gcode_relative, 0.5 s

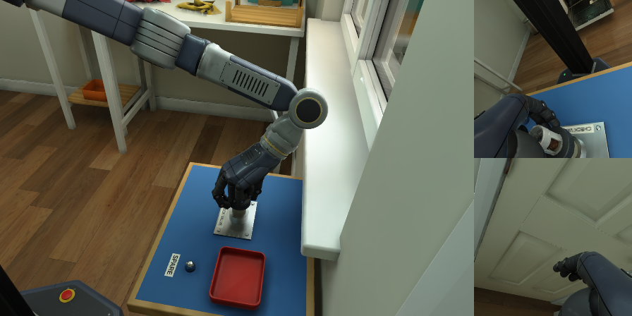R 533 -162 1025, 0 0 -100, 100 0 0, 96, tips 15 -12 123, 21 106 124, 4 106 125, -13 107 122, -28 104 102. L 450 375 825, 0 -1 -100, 68 73 0, 43, tips 15 -17 125, 24 -75 125, 6 -75 125, -10 -40 66, -22 -39 59. Base. Camera 674 -67 1325, -37 69 -62, 87 49 3

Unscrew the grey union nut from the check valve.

T1 G91 G1 X0.1 Y0.2 Z0.0
T2 G91 G1 X-0.6 Y0.0 Z0.4 A0.0 B0.2 C18.7 S22.2
T2 M100 (thumb) 3.6 -32.7 -13.7
T2 M100 (index) -1.1 20.2 -4.6
T2 M100 (middle) -1.1 18.8 -6.2
T2 M100 (ring) 0.0 0.1 -4.3
T2 M100 (little) 0.8 -0.1 -3.7
M100 (base) -0.1 0.1 0.0
